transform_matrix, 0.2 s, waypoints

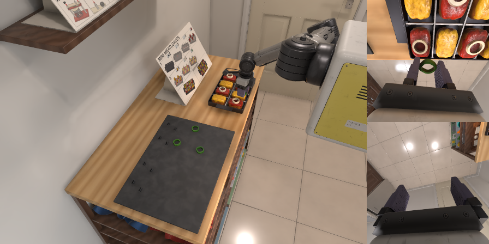R 598 5 520, 0 0 -100, 0 100 0, 94. L 375 461 101, -2 2 -100, 100 -10 -2, 35. Base. Camera -692 188 992, 60 36 -72, 47 -88 -5
right matrix: -1.000 0.000 0.000 0.598 0.000 1.000 0.001 0.005 0.000 0.001 -1.000 0.520; gripper: 0.094
left matrix: 0.097 0.995 -0.021 0.375 0.995 -0.097 0.020 0.461 0.018 -0.023 -1.000 0.101; gripper: 0.035
base: 0.000 0.000 0.000

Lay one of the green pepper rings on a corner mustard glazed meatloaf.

right matrix: -1.000 0.000 -0.001 0.598 0.000 1.000 0.000 0.005 0.001 0.000 -1.000 0.520
left matrix: 0.141 0.990 -0.014 0.427 0.989 -0.142 -0.048 0.473 -0.049 -0.007 -0.999 0.103; gripper: 0.031
